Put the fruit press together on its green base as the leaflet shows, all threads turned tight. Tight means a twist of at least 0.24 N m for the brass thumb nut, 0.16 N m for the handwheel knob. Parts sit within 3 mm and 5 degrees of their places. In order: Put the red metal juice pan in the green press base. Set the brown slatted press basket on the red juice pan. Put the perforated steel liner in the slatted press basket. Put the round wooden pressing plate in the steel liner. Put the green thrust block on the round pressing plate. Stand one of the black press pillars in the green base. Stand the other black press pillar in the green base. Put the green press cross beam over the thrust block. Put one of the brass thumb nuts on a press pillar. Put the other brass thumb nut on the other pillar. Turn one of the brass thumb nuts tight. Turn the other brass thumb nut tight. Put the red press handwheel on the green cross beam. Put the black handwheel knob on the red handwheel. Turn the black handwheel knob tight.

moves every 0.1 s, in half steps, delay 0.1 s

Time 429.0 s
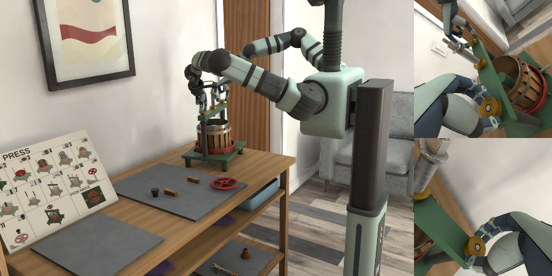C517 R512590701501600499413501549029t512518604i520559605m505560605r492534549e603522686 L490589646500600500474500403027t512480604i520440605m505440604r491466549e510531558

R505500495502598498500t503512498i499491498m500492498r500501499 L505498495500598498500t501485496i499508498m500507498
R505500493500568498500t502519495i499488497m500490497r500501499 L505498495500566500500t501488497i499506499m500505498r500499499
R505500493500528500500 L505496495500526500500t501490498
Rt503517496r500501499 L507496493t501488497i499507498m500506498
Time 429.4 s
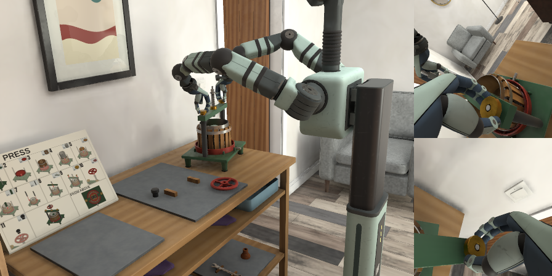C517 R512590701500600500454501589028t513519604i520559605m505559605r492535548e589522672 L490589646500600500426500433028t512480604i520440605m505439605r491464547e513532574

Rt503515496i498490497m500492497 Lt502484496i498510498m500509498
Rt503514497i498491498m500492498 Lt503481494i498510497m500509497
Rt502511498i498493499m500494499 Lt502484496i499508498m500508498
R503500494500502500500t500504499i500497499m500498499 L505498495500502500500t501494499i500503499m500503499
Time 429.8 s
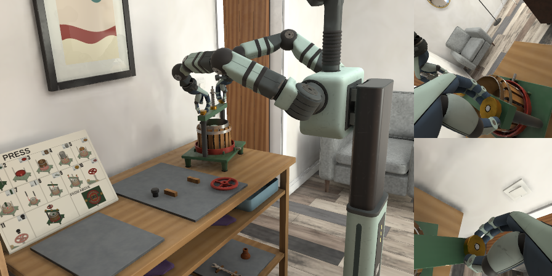C517 R512590701500600500454500589028t513519604i520559605m505559605r492536547e589522672 L490589646500600500426500433028t511480604i519440605m505439605r491464547e513532575

R503500494500506500500t499500500i501500500m500500499 L505498495500504500500t500501500i501500500m500499500
R505500495500506498500t500499500m500500499 L505498495498506500500i500499500
R505500495500502498500i500501500m500501500 L505498495498500500500t500501500i500499500m500499500
R503500496498464500500t501499500 L505500497500462500500i500499500m500499500
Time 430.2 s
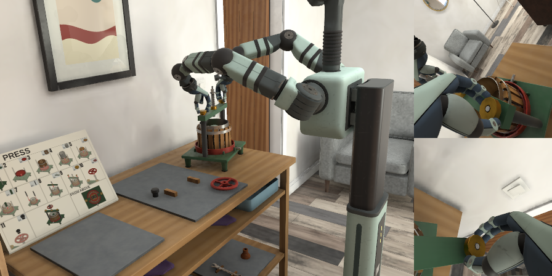C517 R512590700500600500457500590031t513518604i521561606m505562605r492536547e588523671 L490588646500600500423500436031t510482604i520438605m505438605r491464547e514532576

R503500496498418500500t500497500i499502500m500502500 L504500499500418500500t501503500i500497500m500497500
R505496495498394502500t500494500i499506500m500505500r500499502 L506498499500394500500t501507500i500495500m500495500r500501502e476510412
R505496497498388502500m500506500r500499504 L506496499500388502500t501506500i500495500r500501504
R502498500498388502500m501505500r500499504 L502498500500388502500t501504500i500497500m500498500r500502505
